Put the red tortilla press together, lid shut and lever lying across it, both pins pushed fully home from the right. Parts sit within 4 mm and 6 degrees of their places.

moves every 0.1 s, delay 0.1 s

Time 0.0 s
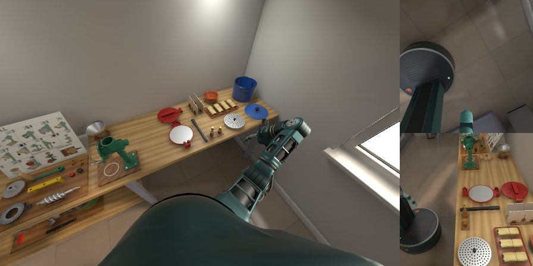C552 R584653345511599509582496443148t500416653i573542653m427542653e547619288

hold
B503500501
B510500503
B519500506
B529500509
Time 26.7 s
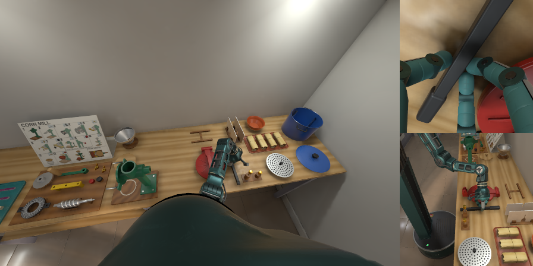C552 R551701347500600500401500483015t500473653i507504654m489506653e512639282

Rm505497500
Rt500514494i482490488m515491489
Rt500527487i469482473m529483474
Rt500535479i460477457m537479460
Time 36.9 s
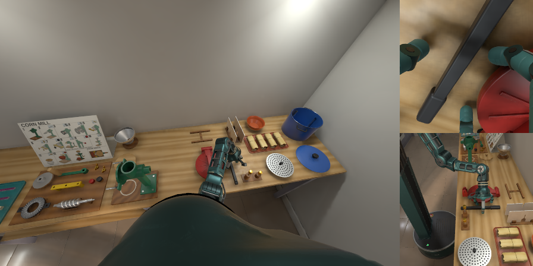C552 R549701348500600500401500488090t500448653i530517653m437536653e511639282

Rt500505500i496497500
Rt500505500i495497500
Rt500505500i495497500
Rt500505500i495497500
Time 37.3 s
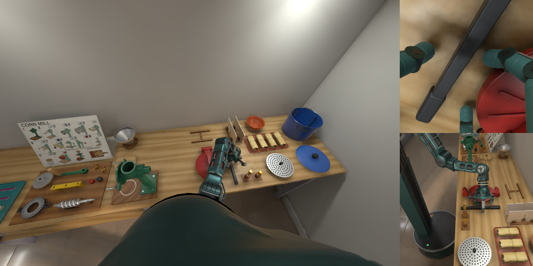C552 R549701348500600500401500488082t500454653i525514653m437536653e511639282

Rt500505500i495497500
Rt500505500i495497500
Rt500505500i495497500
Rt500505500i495497500
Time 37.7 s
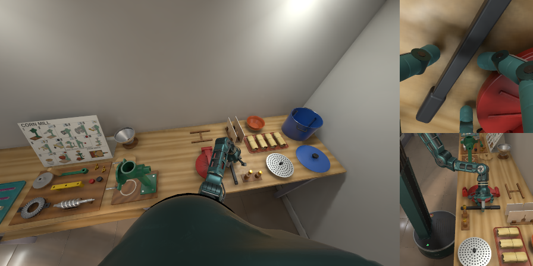C552 R549701348500600500401500488073t500460653i519511653m437536653e511639283

Rt500505500i495497500
Rt500505500i495497500
Rt500505500i495497500
Rt500505500i495497500
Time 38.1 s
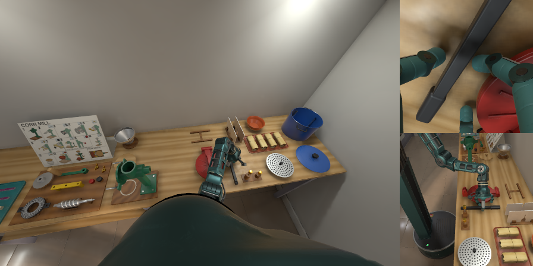C552 R549701348500600500401500488065t500466653i513508653m437536653e511639283

Rt500505500i495497500
Rt500505500i495497500
Rt500505500i495497499
Rt500501499i498499498m501499500
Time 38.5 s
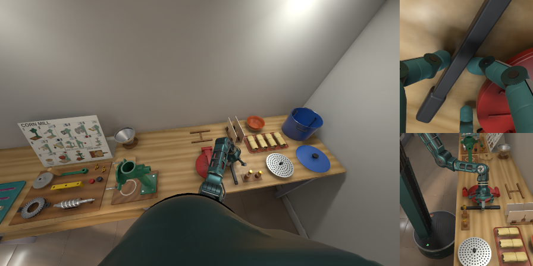C552 R549701348500600500401500488056t500472653i508504653m437536653e511639283

Rt500511495i487492490m517490502
Rt500524488i473485477m536479499
Rt500534480i465480464m550471490
Ri468481467m538478490
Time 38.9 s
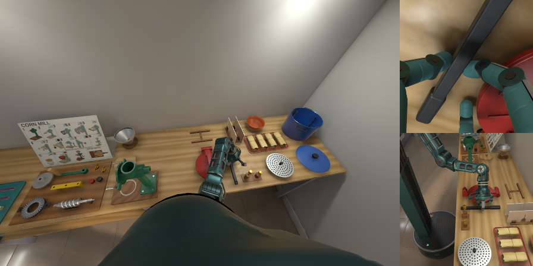C552 R549701347500600500401500488039t500475652i503502650m453527654e511639282

Rt500539479i462478462m524486489
Rm507496497
Rm500500501
Rt500540477i462478459
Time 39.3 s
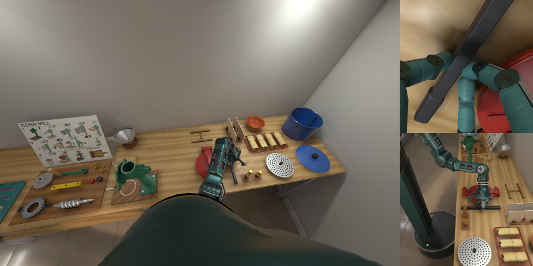C552 R549701348500600500401500488009t500475653i501500651m490506644e511639283

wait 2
R500500500
R500497500
R500490500
R500482501
